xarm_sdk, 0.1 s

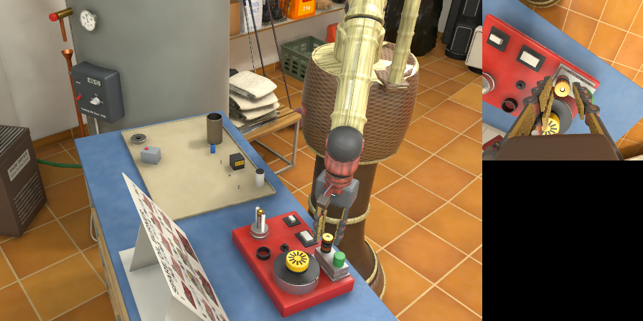R 306 646 136, 0 -1 -100, -77 63 -1, 35. Base. Camera 685 1513 997, -14 -81 -57, -99 15 2
arm.set_servo_cartesian([305.6, 646.0, 135.9, -179.4, -0.6, -129.3])
arm.set_gripper_position(225)
base.move(0.0, 0.0, 0.0)

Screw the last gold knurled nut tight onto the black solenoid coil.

arm.set_servo_cartesian([305.4, 645.9, 136.0, -179.4, -0.6, -129.3])
arm.set_gripper_position(148)
